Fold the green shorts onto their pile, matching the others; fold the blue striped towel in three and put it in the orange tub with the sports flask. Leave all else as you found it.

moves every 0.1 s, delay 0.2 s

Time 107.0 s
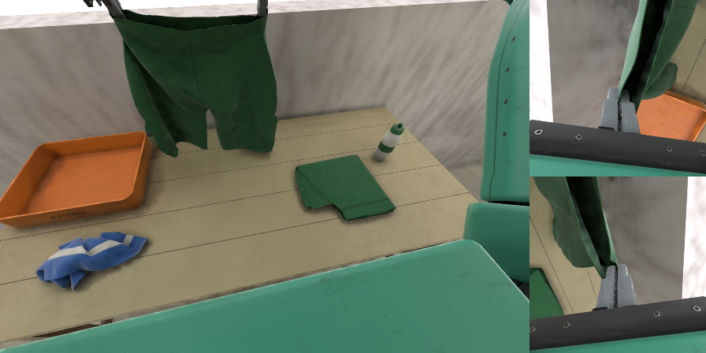C552 R493537414490587549483450585002e569498326 L409537397490587549517550415002e383495282 E488552

hold
hold
hold
hold
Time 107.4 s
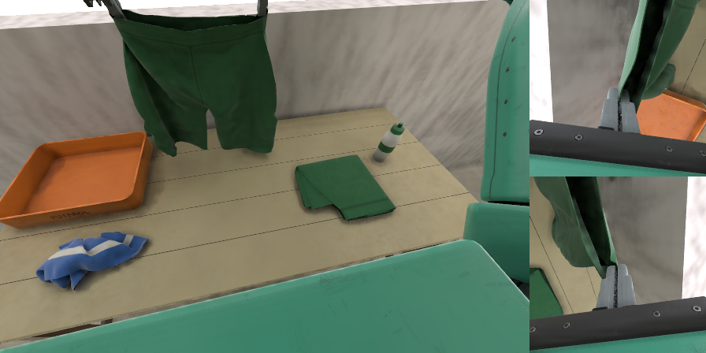C552 R493537414490587549483450585002e569498326 L409537397490587549517550415002e383495282 E488552

hold
hold
hold
hold
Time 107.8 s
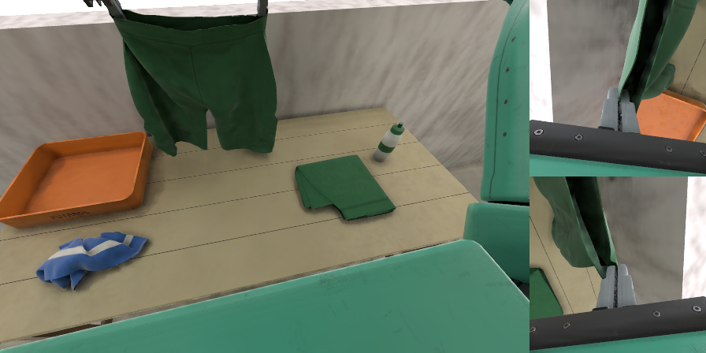C552 R493537414490587549483450585002e569498326 L409537397490587549517550415002e383495282 E488552

hold
hold
hold
hold
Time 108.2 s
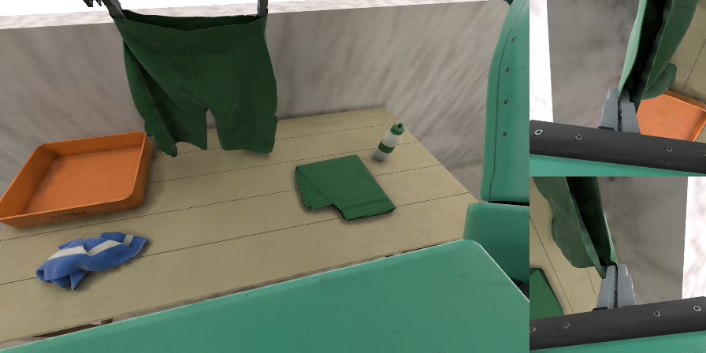C552 R493537414490587549483450585002e569498326 L409537397490587549517550415002e383495282 E488552

hold
hold
hold
hold
